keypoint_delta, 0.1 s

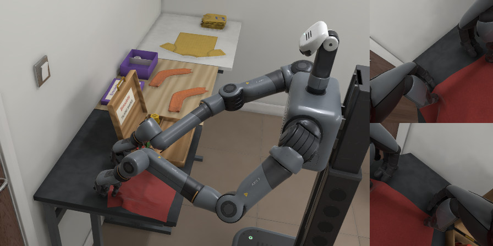R -199 1084 1210, -4 100 -2, -97 -3 23, 19, tips 16 26 125, 25 61 124, 6 61 125, -13 40 67. L -227 1085 1058, -3 100 4, 97 4 -22, 16, tips 16 -28 124, 25 -61 125, 6 -61 124, -13 -40 67. Base. Camera 1102, 3 58 81, 100 -5 0

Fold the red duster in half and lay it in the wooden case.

R494501502496499502510500498t502507499i500500500m500500500r500500500 L480505504484500503516501496t501494499i500500499m500500500r500500500 B500500500
